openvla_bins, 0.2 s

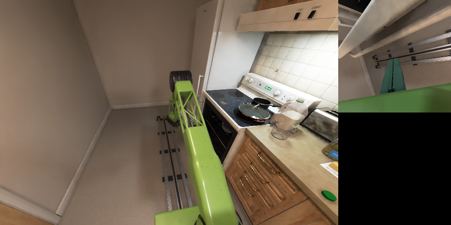R 110 169 1273, 29 37 89, 10 91 -41, 0. Base. Head -9 35. Camera 1566, 0 -81 -58

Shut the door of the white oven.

131 156 150 119 131 104 0 128 128 128 128 128
